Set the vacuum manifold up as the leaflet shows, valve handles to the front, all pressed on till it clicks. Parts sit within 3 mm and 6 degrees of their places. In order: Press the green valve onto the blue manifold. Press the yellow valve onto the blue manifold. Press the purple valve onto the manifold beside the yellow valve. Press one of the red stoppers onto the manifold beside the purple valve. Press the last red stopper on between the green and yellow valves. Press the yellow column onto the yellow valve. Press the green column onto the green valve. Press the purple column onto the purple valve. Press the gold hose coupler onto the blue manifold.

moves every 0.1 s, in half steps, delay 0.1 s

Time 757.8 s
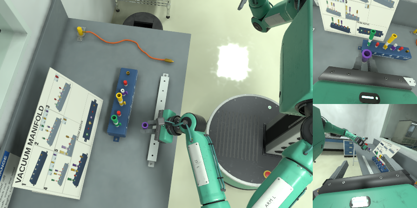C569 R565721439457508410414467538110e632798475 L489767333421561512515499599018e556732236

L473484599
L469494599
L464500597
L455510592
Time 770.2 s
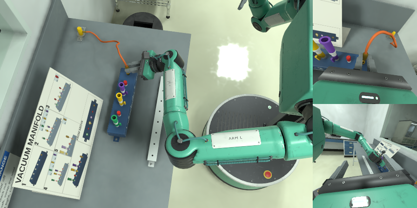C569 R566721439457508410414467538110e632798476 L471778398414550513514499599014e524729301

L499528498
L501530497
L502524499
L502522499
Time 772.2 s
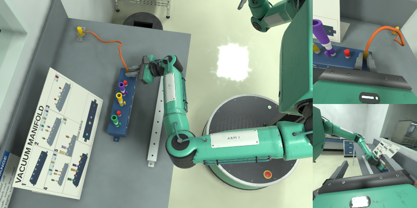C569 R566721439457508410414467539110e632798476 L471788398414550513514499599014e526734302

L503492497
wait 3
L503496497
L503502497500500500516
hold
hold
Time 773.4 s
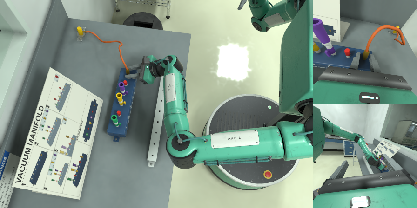C569 R566721439457508410414467538110e632798476 L472788398415550513514499599030e526734302

L566444486e495472483
L577430486
L572422486
L562424488
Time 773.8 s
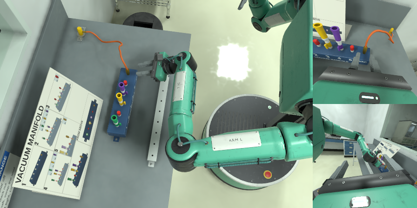C569 R566721439457508410414467538110e632798476 L485776396415550513515499599030e525729298

L548430490
L534448492
L515470495
L506490498
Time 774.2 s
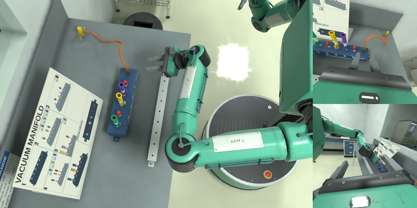C569 R566721439457508410414467538110e632798476 L494764395415550513515499599030e524724297

hold
hold
hold
hold
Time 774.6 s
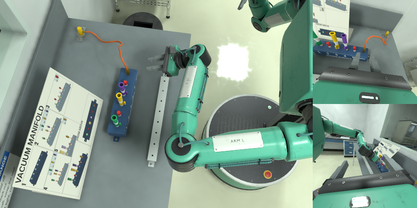C569 R566721439457508410414467538110e632798476 L494763395415550513515499599030e524723297

hold
hold
hold
hold
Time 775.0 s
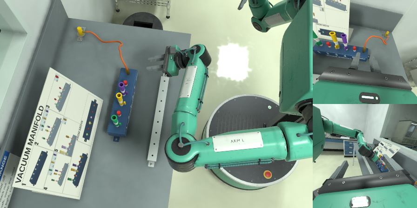C569 R566721439457508410414467538110e632798476 L494763395415550513515499599030e524723297

done
